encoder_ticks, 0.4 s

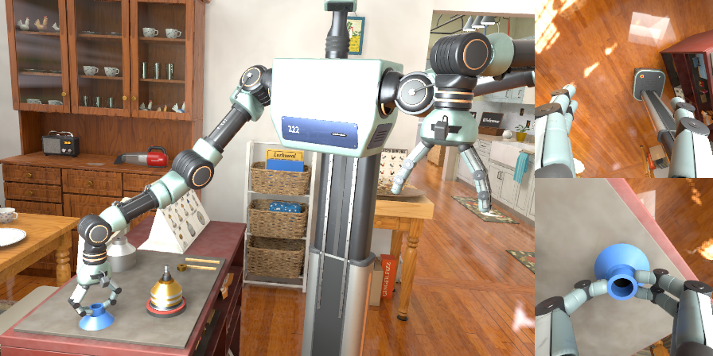R joints 29 18 38 17 -68 -5, 523 -423 42, 2 0 -100, 98 -18 2, 28, tips 0 -26 129, 12 20 130, -12 18 131. L joints 6 106 130 -74 85 -52, 359 374 500, 0 0 -100, 0 -100 0, 126, tips 0 75 145, 12 -74 147, -12 -74 147. Torso joints 938. Base. Camera 1119 530 667, -80 -55 -21, -58 82 5
2381,2257,2476,2244,1275,1992,28,0,-26,129,12,20,130,-12,18,131,2115,3250,3526,1204,3011,1460,126,0,75,145,12,-74,147,-12,-74,147,938,0,0,2048

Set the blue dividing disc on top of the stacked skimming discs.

2281,2277,2699,2266,1156,2044,13,0,-20,127,12,16,129,-12,12,128,2120,3241,3527,1200,3019,1463,126,0,75,145,12,-74,147,-12,-74,147,938,0,0,2048
